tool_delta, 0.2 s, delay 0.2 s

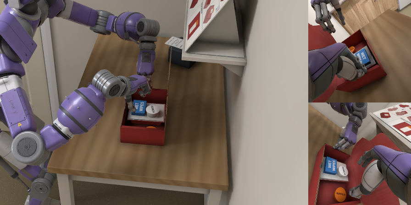R -6 944 1191, 31 94 16, 48 -30 82, 70, tips 15 4 124, 24 89 125, 6 89 125, -10 40 66. L -1 1023 1377, 1 100 -1, 1 1 100, 0, tips 17 -46 123, 27 -49 125, 6 -42 122, -10 -42 56. Base. Camera 1892, 3 63 78, 100 -4 0

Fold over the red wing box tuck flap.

R500520482486486522499t500500500i500500500m500500500r500500500 L502503495498501500529t498522501i498481501m501474503r500502509 B500500500
